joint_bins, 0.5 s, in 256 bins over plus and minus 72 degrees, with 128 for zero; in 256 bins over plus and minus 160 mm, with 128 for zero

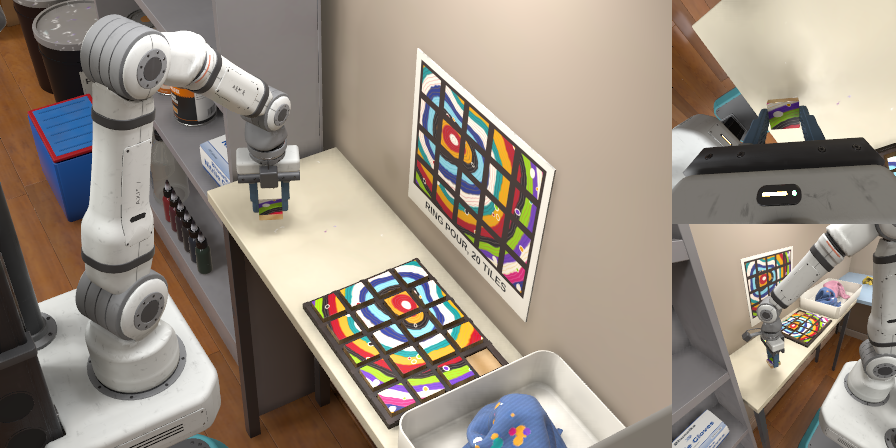R joints -24 8 129 2 42 -42, 398 157 865, 0 2 -100, 91 -42 -1, 43. Torso joints 372. Camera -172 -1079 2057, 37 64 -68, 87 -50 0

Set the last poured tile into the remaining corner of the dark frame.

163 130 125 127 130 167 81 128
